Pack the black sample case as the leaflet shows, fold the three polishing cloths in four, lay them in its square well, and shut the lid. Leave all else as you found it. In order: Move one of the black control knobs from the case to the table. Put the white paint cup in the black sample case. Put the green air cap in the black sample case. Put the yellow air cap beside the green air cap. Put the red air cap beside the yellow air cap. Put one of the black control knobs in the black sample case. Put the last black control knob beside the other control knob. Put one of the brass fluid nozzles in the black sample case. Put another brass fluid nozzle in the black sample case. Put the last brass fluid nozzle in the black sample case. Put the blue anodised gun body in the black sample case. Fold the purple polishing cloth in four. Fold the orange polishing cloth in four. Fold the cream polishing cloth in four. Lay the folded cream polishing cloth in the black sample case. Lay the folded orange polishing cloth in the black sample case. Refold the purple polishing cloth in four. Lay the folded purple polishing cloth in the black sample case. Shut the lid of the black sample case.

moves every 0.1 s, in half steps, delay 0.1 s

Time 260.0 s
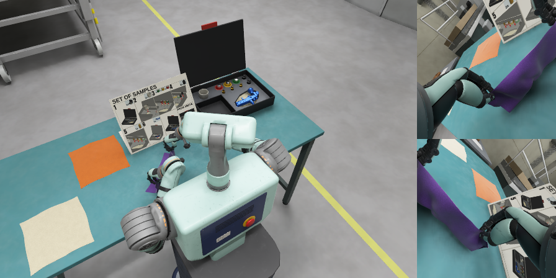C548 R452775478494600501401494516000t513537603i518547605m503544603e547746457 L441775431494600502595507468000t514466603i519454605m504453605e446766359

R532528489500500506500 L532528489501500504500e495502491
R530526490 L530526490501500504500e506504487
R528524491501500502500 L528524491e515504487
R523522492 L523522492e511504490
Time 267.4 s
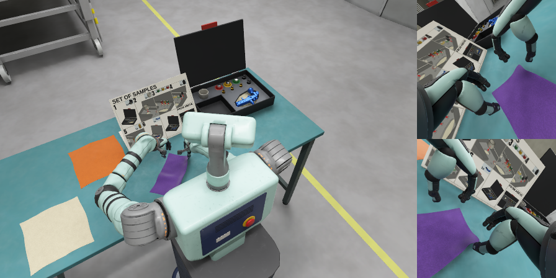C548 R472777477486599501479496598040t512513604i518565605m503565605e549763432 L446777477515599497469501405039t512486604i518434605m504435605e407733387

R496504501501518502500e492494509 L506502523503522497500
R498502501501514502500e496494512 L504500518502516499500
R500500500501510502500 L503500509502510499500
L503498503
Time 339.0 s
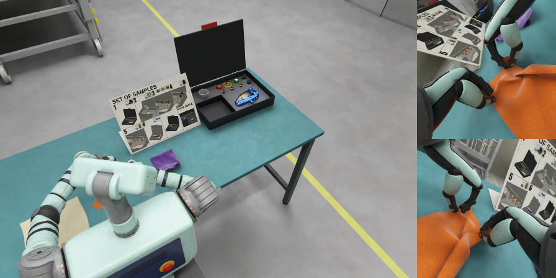C548 R400791455466594505490491599000t513537601i517547604m504546602e490764415 L381789459504600501451502413007t512470604i518451605m503451605e353738368

L503488501t500508500i500493500m500493500
L504492501t500505500i500496500m500496500
L504494501t500509500i500492500m500491500
L504496501t501509500i500491500m500491500
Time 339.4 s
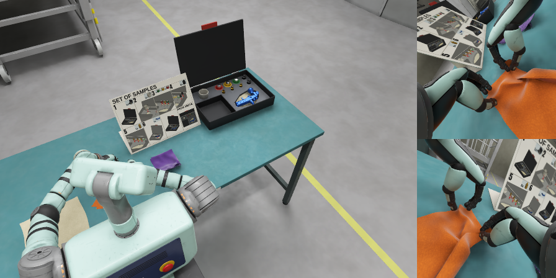C548 R400791455466594505490491599000t513537601i517547604m504546602e490764415 L382788459504600501451502413021t512477604i518444605m504444605e353738368

hold
L500498500m500496500
hold
L501498497
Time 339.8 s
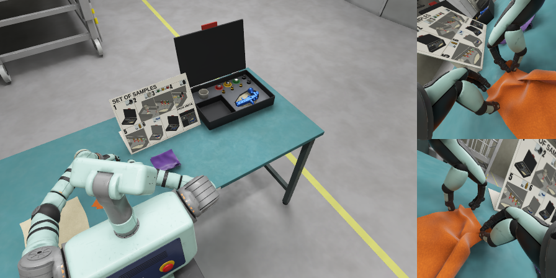C548 R400791455466594505490491599000t513537601i517547604m504546602e490764415 L382788460504600501451502413037t513485604i518436605m504436605e354737369

hold
hold
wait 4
L502502499
L504506499
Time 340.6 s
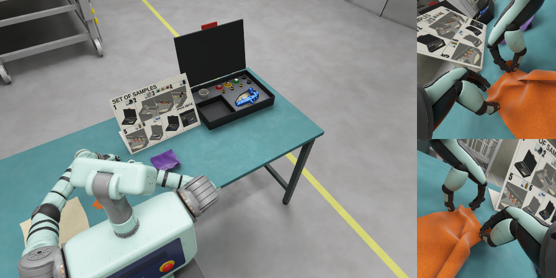C548 R400791455466594505490491599000t513537601i517547604m504546602e490764415 L382788460504600501451502413037t513485604i518435605m504435605e354737369

L504506499
L504504499499502498500
L504502499
hold
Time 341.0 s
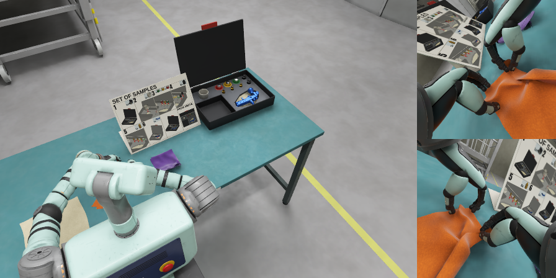C548 R400791455466594505490491599000t513537601i517547604m504546602e490764415 L383790460505600500450502413037t513485604i518435605m504435605e355738369

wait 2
L499498498
L499500498
L501502497
hold
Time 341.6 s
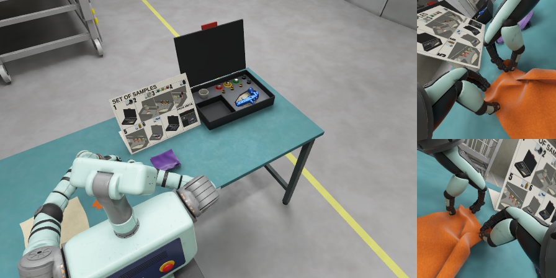C548 R400791455466594505490491599000t513537601i517547604m504546602e490764415 L383790460505600500450503414037t513485604i518435605m504435605e356738370

hold
L499502498
Lt500501501
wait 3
L499504498498500501500
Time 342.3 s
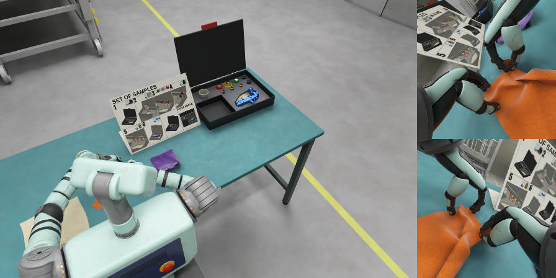C548 R400791455466594505490491599000t513537601i517547604m504547602e490764415 L383790460504600500450502414038t513486605i518435605m504435605e356738370

L499504498495500504500
L501502497495500504500
Lt499502500
L499502498
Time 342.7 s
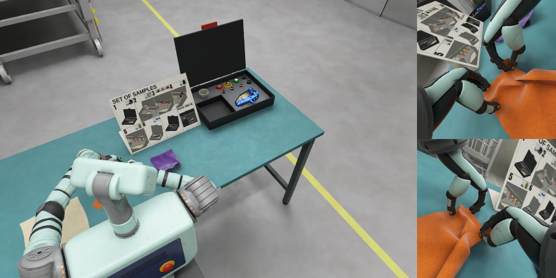C548 R400791455466594505490491599000t513537601i517547604m504546602e490764415 L383790460502600497450499413037t513485605i518435605m504435605e357737371

hold
L499502496t500497499i500501500
L498504494t501489498i500506499m500503500
L497504492t501482496i500511498m500505499
L497502492t501482496i500511498m500506499
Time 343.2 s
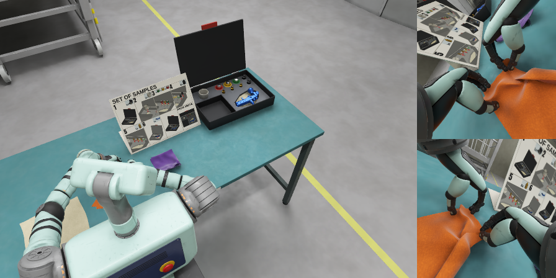C548 R400791455466594505490491599000t513537601i517547604m504546602e490764415 L383791460503600497450499413030t513480604i518439605m504437604e357737371

L497502492t501486496i500509498m500506499
L497502492t501492498i500506499m500505500
R501502496 L496502493t500495499i500505499m500505500
L496502493t500496499i500504499m500504500
